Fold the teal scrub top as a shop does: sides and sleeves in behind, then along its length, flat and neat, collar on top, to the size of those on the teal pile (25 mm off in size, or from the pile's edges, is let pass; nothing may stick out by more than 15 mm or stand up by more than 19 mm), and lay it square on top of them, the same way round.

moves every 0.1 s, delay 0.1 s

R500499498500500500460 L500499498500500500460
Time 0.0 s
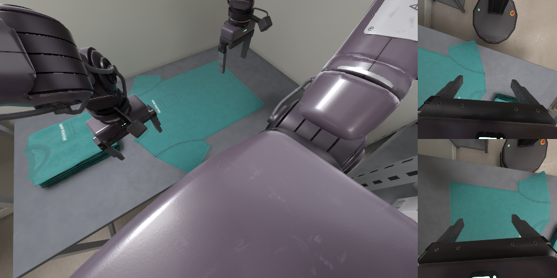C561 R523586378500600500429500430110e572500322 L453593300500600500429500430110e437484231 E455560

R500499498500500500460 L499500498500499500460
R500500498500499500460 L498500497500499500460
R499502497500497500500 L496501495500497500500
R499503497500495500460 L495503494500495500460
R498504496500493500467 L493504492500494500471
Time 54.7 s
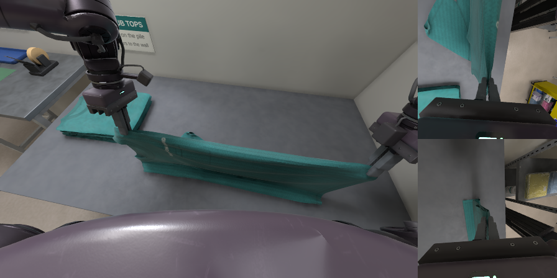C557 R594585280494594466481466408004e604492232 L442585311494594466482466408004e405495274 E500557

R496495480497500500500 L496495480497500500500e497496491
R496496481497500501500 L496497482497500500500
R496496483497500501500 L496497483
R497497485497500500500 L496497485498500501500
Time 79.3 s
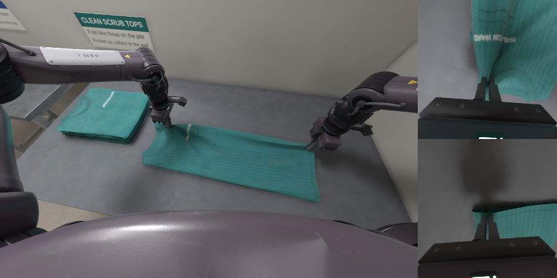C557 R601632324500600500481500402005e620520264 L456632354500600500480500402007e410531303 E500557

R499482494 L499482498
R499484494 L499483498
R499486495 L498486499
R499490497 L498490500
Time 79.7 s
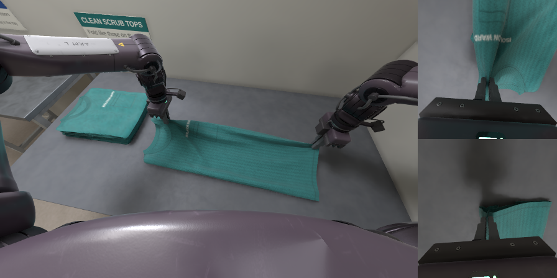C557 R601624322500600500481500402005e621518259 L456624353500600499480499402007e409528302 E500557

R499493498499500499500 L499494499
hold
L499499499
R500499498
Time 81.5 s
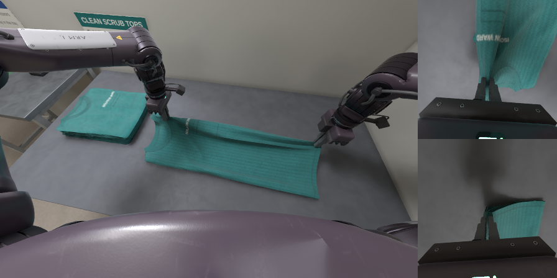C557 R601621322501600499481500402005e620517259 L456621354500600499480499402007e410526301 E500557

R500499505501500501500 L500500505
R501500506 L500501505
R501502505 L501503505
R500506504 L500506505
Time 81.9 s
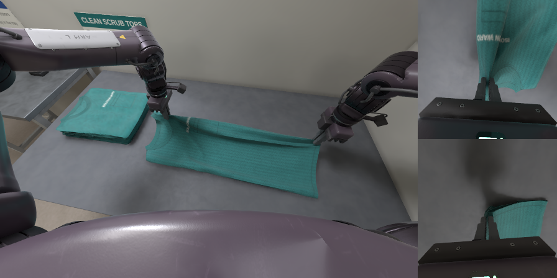C557 R602622325499600500481500402005e619517260 L457622357500600500481500402007e412527302 E500557

R500508505 L500509504
R500510505 L500511504
R501511505 L500512504
R501511505 L500511505
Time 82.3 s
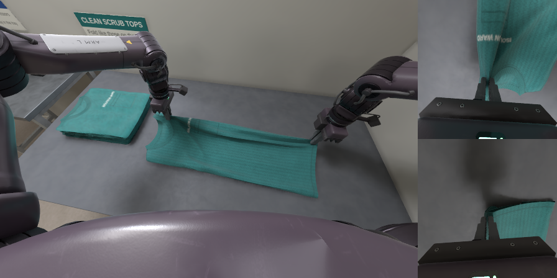C557 R602626328500600500481500402005e618518264 L457627360500600500481500402007e414529304 E500557

R500510505 L500510505
R500509505 L500509506
R501509504 L500509505
R500509503 L500510503
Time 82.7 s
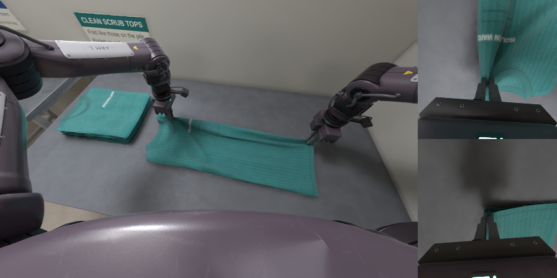C557 R603631331500600500481500402005e617519268 L457631363500600500481500402007e417532306 E500557

R499508501 L500510500
R499508499 L499509498
R499508497 L498508497
R499507496 L498507496
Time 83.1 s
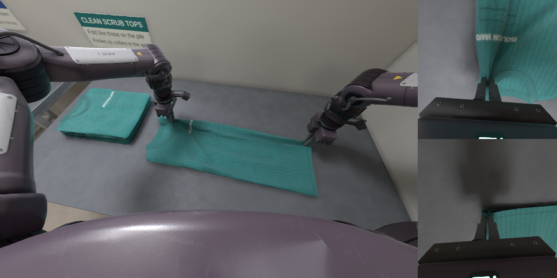C557 R603636331500600500481500402005e617521271 L458636363500600500481500402007e418535307 E500557

R499506496 L499506496
R499504496 L499505496
R499503496 L499504496
R499502496 L498503496
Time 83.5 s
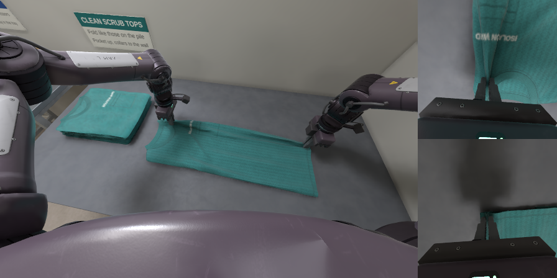C557 R603638330500600501481500402005e617522271 L457639362500600500481500402007e417536307 E500557

hold
L499500498
R499499498
hold
hold
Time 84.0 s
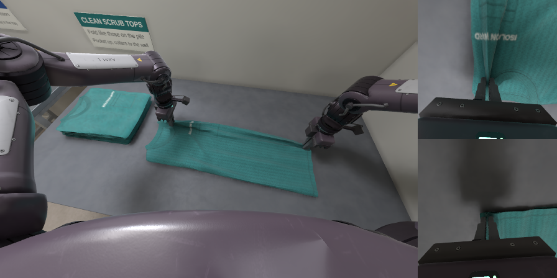C557 R603639329500600501481500402005e617523271 L457639361500600500481500402007e417537307 E500557

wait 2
R500500499 L499501499
R500501499
L499501499
R499500499 L499501499
R499500499
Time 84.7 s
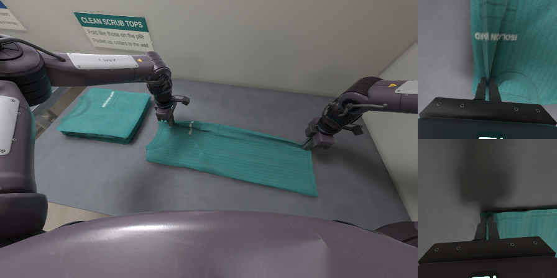C557 R603640329500600501481500402005e617523271 L457640361500600500481500402007e417537307 E500557

R499501499 L499501499
hold
L500501499
L500502499
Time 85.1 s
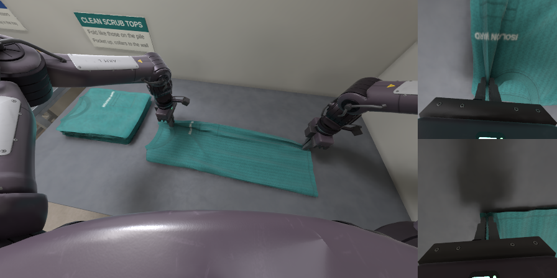C557 R603640329500600500481500402005e617523271 L457640361500600500481500402007e417537307 E500557

R500500499 L499503499
hold
R499500499
hold
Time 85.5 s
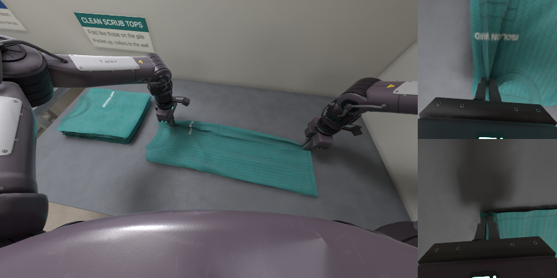C557 R603640330500600501481501402005e617523272 L457641361500600500481500402007e417538307 E500557

hold
R499500499500500500540 L499502499500500500540
R499500499500500500540 L499502499500500500540
R500499499500500500540 L499502499500500500540
R500499499500500500540 L499502499500500500537
R499499499500500500528 L499501498
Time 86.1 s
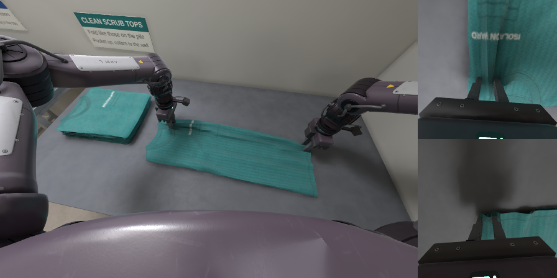C557 R603640329500600500481500402021e617523272 L457641362500600500481500402027e417538307 E500557

hold
hold
L499502499
L499503498
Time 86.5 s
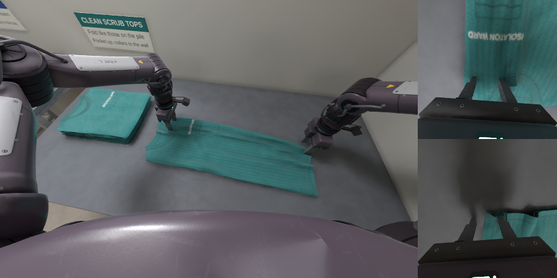C557 R603640329499600500481500402049e617523272 L457641361500600500481500402049e417538307 E500557

R500500499
L499503499
R500500501 L499504500
R500501503 L499504502
R500501507 L500504506
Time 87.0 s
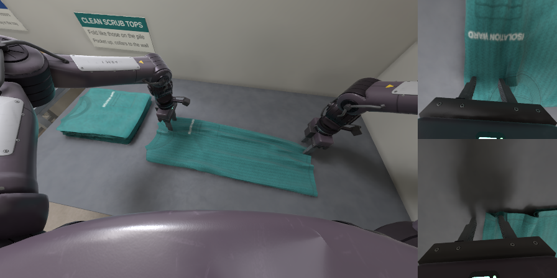C557 R603641330499600500481500402049e617523272 L457641362500600500481500402049e417538308 E500557

R501500510 L500504508
R501501511 L501504509
R501501511 L501504510
R502501512 L501503510
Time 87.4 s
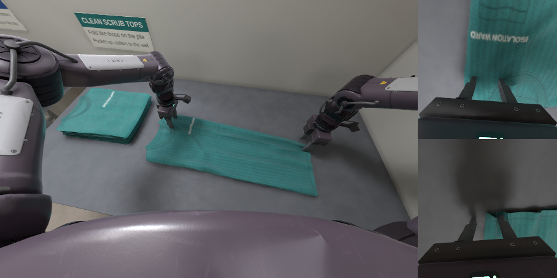C557 R603641334499600500481500402050e615524276 L458641365500600500481500402049e420539309 E500557

R502501512 L501503510
R501501511 L501503510
R501501510 L500503508
R501501507 L500503505
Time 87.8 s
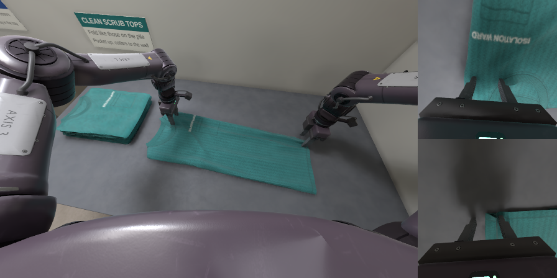C557 R604641339499600500481500402050e613524279 L459641370500600500481500402049e425540311 E500557

R500501504 L499503502
L499503500
hold
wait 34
R499494500501500499500
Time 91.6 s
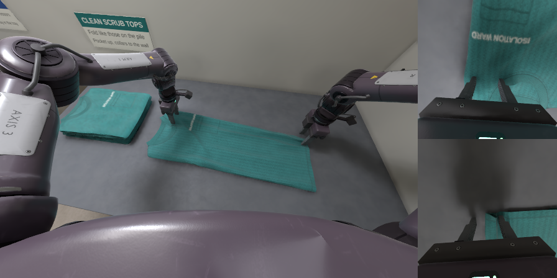C557 R605641341499600500481500402050e612524281 L459641372500600500481500402049e427540311 E500557

R499486500
R499483500
R498484499
R498489498
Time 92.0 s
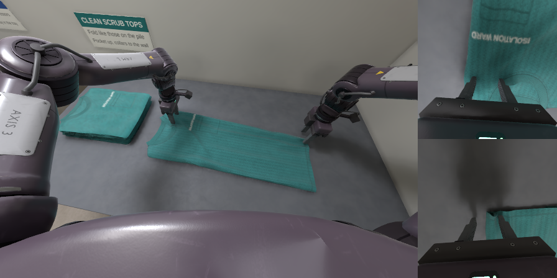C557 R605636341500600501481501402049e612522279 L459641371500600500481500402049e426540311 E500557

R499494498
hold
hold
hold
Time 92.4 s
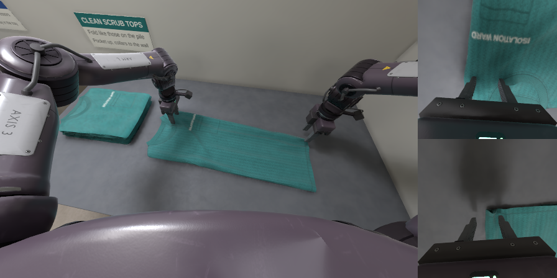C557 R604634340500600501481501402049e612520278 L459641371500600500481500402049e426540311 E500557

R498497499500501500460
R497496498499501500460
R497497498499500500460
R498499498
R499502498500500500465
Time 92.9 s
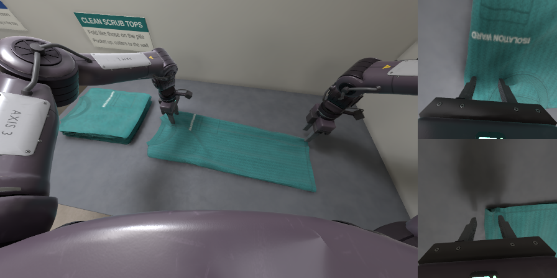C557 R604633340500600500480500402041e612520278 L459641371500600500481500402049e426540311 E500557

R499504498
R499506499
R498509500
R499509499
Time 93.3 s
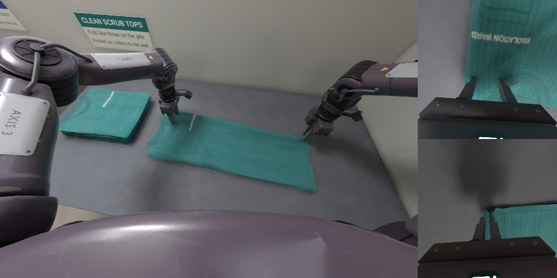C557 R604635340500600500480500402005e612521278 L459641371500600500481500402049e426540311 E500557

R499508499
R499507499
R499506499
R499503500
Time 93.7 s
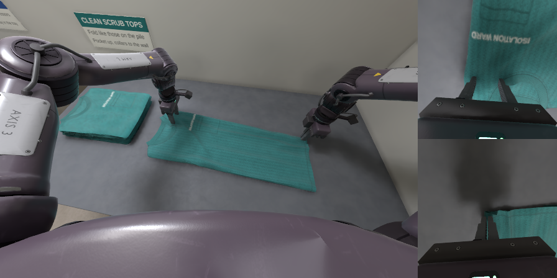C557 R603639340500600499480499402003e612523280 L459641371500600500481500402049e426540311 E500557

hold
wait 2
R500500499
hold
R499501499
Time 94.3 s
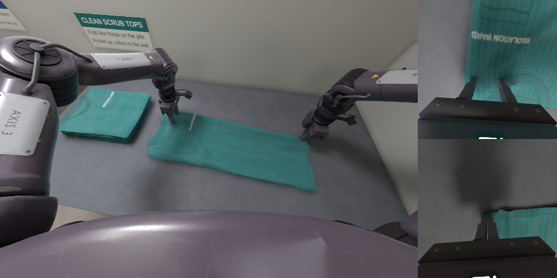C557 R604640340500600500480500402003e612523280 L459641372500600500481500402049e426540311 E500557

hold
hold
R500500499
hold
R499501499
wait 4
R500501501
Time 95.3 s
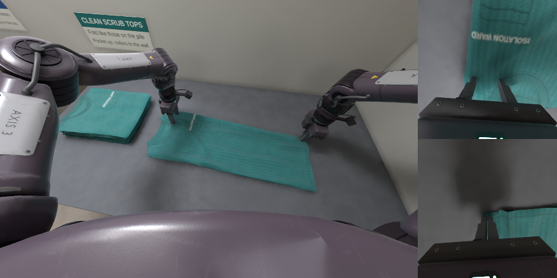C557 R604640340500600500480500402003e612524280 L459641372500600500481500402049e426540311 E500557

R500501502
R500500505
R500500507
R501501508
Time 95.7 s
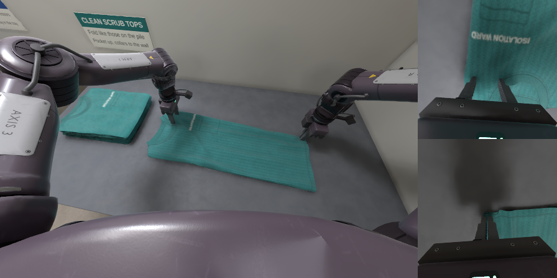C557 R604640341500600499480499402003e611524281 L459641372500600500481500402049e426540311 E500557

R501501509
R501501510
R501501510
R501501509
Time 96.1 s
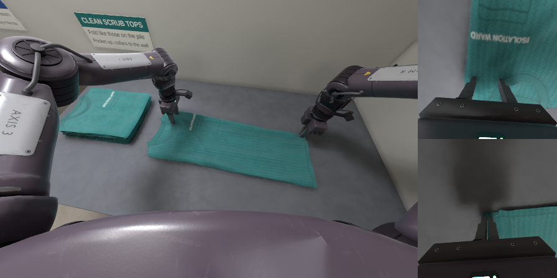C557 R605641345500600499480499402003e609525284 L459641372500600500481500402049e426540311 E500557

R500501507
R500501505
hold
R500501501
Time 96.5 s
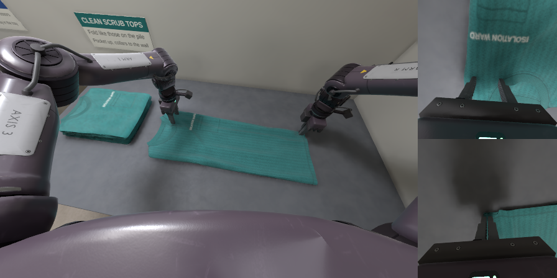C557 R605641348500600499480499402003e607525287 L459641372500600500481500402049e426540311 E500557

hold
hold
hold
R499499499 L499500499
R499496499 L499497499
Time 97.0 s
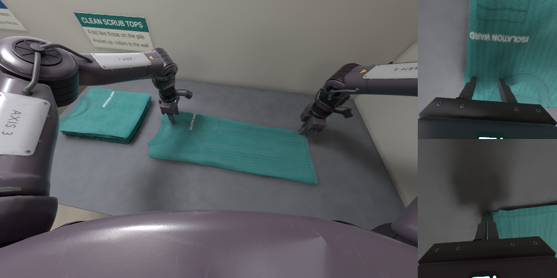C557 R605640349500600499480499402003e607525287 L459641372500600500481500402049e426540311 E500557

R499492499501499499500 L499491498
R499487499 L499484498
R499482499501498500500 L500479497500498500500
R498480498 L500477495500497500500
